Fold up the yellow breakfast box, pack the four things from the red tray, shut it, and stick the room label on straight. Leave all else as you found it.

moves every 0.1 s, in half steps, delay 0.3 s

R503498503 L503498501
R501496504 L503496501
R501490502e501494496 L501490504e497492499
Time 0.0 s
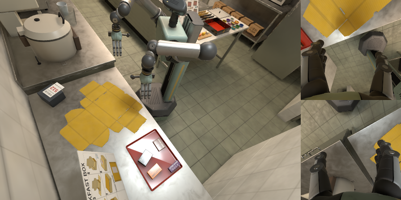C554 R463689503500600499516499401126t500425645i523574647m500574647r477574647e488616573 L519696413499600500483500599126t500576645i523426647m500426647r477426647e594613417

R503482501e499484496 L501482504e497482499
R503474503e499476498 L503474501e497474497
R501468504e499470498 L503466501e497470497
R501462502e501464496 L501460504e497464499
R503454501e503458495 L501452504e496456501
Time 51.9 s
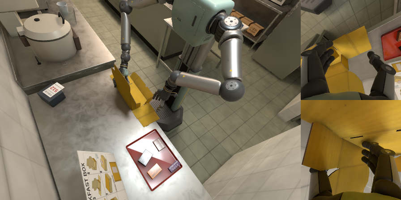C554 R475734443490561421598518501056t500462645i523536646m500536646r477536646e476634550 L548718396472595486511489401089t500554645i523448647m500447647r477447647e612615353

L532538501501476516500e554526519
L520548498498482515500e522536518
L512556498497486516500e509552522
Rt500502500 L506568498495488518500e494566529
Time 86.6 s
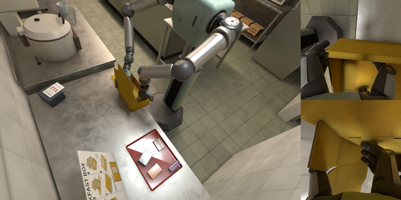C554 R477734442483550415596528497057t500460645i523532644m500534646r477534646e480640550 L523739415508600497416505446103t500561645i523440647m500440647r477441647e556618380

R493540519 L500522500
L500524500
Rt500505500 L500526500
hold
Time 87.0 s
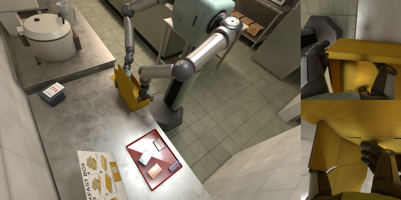C554 R477734442483550415596528497057t500460645i523532644m500534646r477534646e480640550 L523739415506600496416503446103t500561645i523440647m500440647r477441647e557618380

R493542519m500499500r500499500
Rt500506499i500502502 Lt500503501
hold
hold
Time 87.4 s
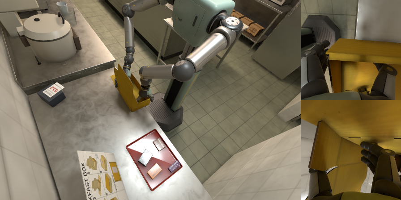C554 R478734442483550415596528497057t500459645i523532644m500534646r477534646e480640550 L523740415504600495416501446103t500561644i523440647m500440647r477441647e557618379

L497526499t500503501
R493540517t500505500 L497528499
R492534515510502505500t500504500m500501500r500501500
R493522513513502500500 Lt500504501
R495508506513502496500
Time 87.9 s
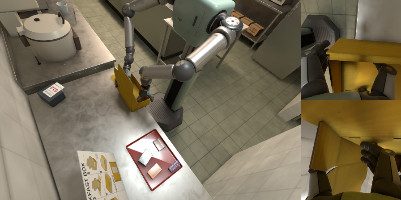C554 R478734442483550415596528497056t500460645i523532644m500534646r477534646e480641550 L523740415504600495416501446103t500561645i523440647m500440647r477441647e557618379

R495492504513504494500 Lt500505501
R495478504513506489500t500503500i500503501 Lt500506500
R490470514516510484500t500502500i500503501m500502500r500502500e481456512 Lt500507500
R485478534523520480500e481452521 L503526501t500508500
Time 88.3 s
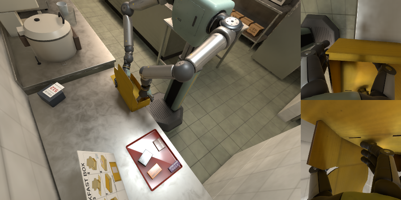C554 R477734443484556419597524498056t500461645i523532646m500534646r477534646e478638550 L523740415503600494416500445101t500559645i523440647m500440647r477441647e557618379

R489490537524522482500e486464517 Lt500509499
R495498518514512491500i500501500 L500528500
Lt500508499
Lt500508499
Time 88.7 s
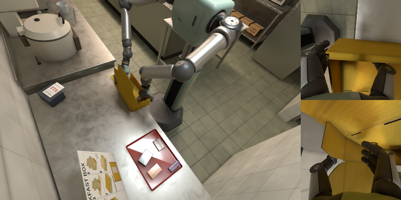C554 R475729448484569429599512490056t500462645i523535647m500536646r477536646e475630554 L523740416504600494416500445102t500560646i523440647m500440647r477441647e557618379

R499502498
Lt500509499
hold
hold
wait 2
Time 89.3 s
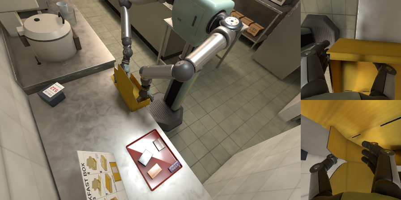C554 R475729450483571432599511487056t500462645i523536647m500536646r477536646e474628555 L523740416504600494416500445103t500561645i523440647m500440647r477441647e557618379

R511502507523518487500
R523504514545536477500 Lt500510499
R541500498554526485500e477480400 L499526498t500508499
R556502478555506495500e484488356
R556502457553484509500t500502500e503496329 Lt500501500
R552506444547464523500 Lt500496502
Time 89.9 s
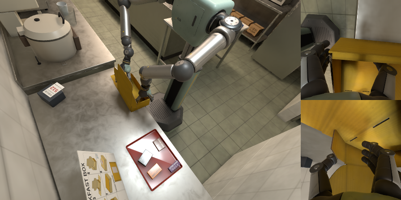C554 R477730452482583447597505475056t500462645i523536647m500536646r477536646e472626550 L523740416504600495416500445108t500565644i523440647m500440647r477441647e557619379

R534508441535460531500t500503500 Lt500493503
R514510445523468533500 Lt500491503
R496510461510482526500 Lt500488503
R491508478503490516500 Lt500486504
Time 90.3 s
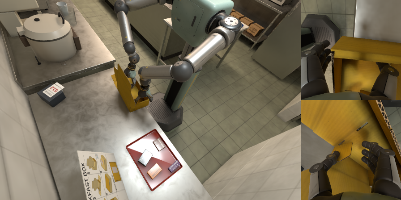C554 R488731445480595478598518488057t500461645i523536647m500536646r477536646e472625518 L522741416504600495416501446115t500573642i523440647m500440647r477441647e557619380

R491506492500496508500 Lt500484504
R497502497 Lt500483504
Rt500499500 Lt500481504
Lt500480504
